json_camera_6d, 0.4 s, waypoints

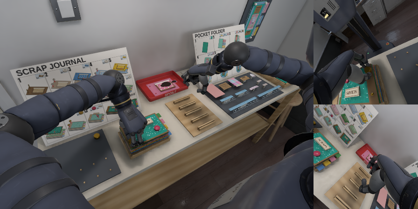R 149 -61 692, -5 72 69, -71 -51 48, 24, tips 17 20 106, 17 74 108, 7 44 74, -10 40 66, -22 39 60. L -91 128 609, -5 72 69, -67 -54 52, 18, tips 15 -29 124, 24 -62 125, 6 -63 125, -10 -43 56, -22 -42 51. Base. Camera 598, 6 -72 -69
{"right": {"position": [0.149, -0.061, 0.692], "rotation": [-0.703, 0.464, -0.539, -0.709, -0.513, 0.484], "gripper": 0.024, "thumb": [0.017, 0.020, 0.106], "index": [0.017, 0.074, 0.108], "middle": [0.007, 0.044, 0.074], "ring": [-0.010, 0.040, 0.066], "little": [-0.022, 0.039, 0.060]}, "left": {"position": [-0.091, 0.128, 0.609], "rotation": [-0.744, 0.436, -0.506, -0.666, -0.537, 0.517], "gripper": 0.018, "thumb": [0.015, -0.029, 0.124], "index": [0.024, -0.062, 0.125], "middle": [0.006, -0.063, 0.125], "ring": [-0.010, -0.043, 0.056], "little": [-0.022, -0.042, 0.051]}, "base": [0.000, 0.000, 0.000]}

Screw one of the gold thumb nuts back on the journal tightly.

{"right": {"position": [0.149, -0.061, 0.692], "rotation": [-0.703, 0.464, -0.539, -0.709, -0.513, 0.484], "gripper": 0.024, "thumb": [0.017, 0.020, 0.106], "index": [0.017, 0.074, 0.107], "middle": [0.007, 0.044, 0.074], "ring": [-0.010, 0.040, 0.066], "little": [-0.021, 0.039, 0.060]}, "left": {"position": [-0.092, 0.128, 0.609], "rotation": [-0.992, -0.118, 0.049, 0.117, -0.685, 0.719], "gripper": 0.003, "thumb": [0.016, -0.037, 0.122], "index": [0.023, -0.058, 0.124], "middle": [0.006, -0.060, 0.124], "ring": [-0.010, -0.042, 0.056], "little": [-0.021, -0.041, 0.051]}, "base": [0.000, 0.000, 0.000]}
